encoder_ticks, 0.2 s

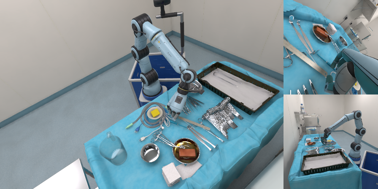R joints -47 -11 27 107 -45 60 89, 660 263 27, -6 -16 -98, 93 -36 0, 15, tips 20 33 128, 20 79 130, 8 52 88, -12 48 78, -25 47 71. Camera 1219 332 848, -63 -29 -71, -21 96 -21
1511,1923,2351,3264,1539,2730,3064,15,20,33,128,20,79,130,8,52,88,-12,48,78,-25,47,71

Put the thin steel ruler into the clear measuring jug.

1507,1931,2356,3260,1536,2725,3073,15,20,33,128,21,79,130,8,52,88,-12,48,78,-25,47,70
